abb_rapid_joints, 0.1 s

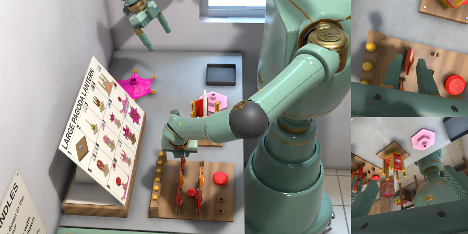R joints 96 30 -99 67 -96 118 30, 482 -170 296, -45 28 -85, -55 -84 2, 110. L joints 90 43 -124 92 121 -46 127, 441 199 91, -5 -37 -93, -99 17 -2, 25. Torso joints 421. Base. Camera 475 1182 1220, -2 -72 -70, -100 7 -5
T_ROB_R: MoveAbsJ [96.1,30.3,-98.8,67.1,-95.7,118.4,29.7], vmax, fine, tool0;
T_ROB_R: g_MoveTo 110.0;
T_ROB_L: MoveAbsJ [89.6,43.1,-124.4,92.1,121.2,-46.5,126.9], vmax, fine, tool0;
T_ROB_L: g_MoveTo 25.1;
Set_torso [421.5];
Set_base [0.0,0.0,0.0];

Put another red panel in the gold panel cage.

T_ROB_L: MoveAbsJ [89.6,43.1,-124.4,92.2,121.2,-46.5,127.0], vmax, fine, tool0;
T_ROB_L: g_MoveTo 0.1;
Set_base [0.0,-0.1,0.0];
